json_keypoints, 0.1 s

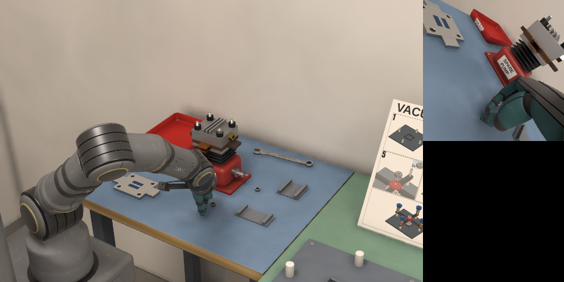R 404 -121 836, 0 0 -100, 92 38 0, 2, tips 14 28 104, 14 49 105, 5 38 52. Camera -676 -940 1847, 69 50 -52, 57 -82 -4
{"arm": {"points": [403.7, -121.8, 955.7, 393.6, -125.7, 835.7, 414.3, -117.1, 835.8], "thumb": [14.3, 28.5, 104.1], "index": [13.5, 49.4, 104.8], "middle": [5.4, 37.7, 52.5]}}

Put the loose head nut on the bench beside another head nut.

{"arm": {"points": [403.6, -121.6, 953.0, 394.5, -125.2, 833.0, 413.0, -117.6, 833.0], "thumb": [14.8, 38.3, 101.0], "index": [15.2, 40.7, 101.8], "middle": [5.4, 37.2, 53.1]}}
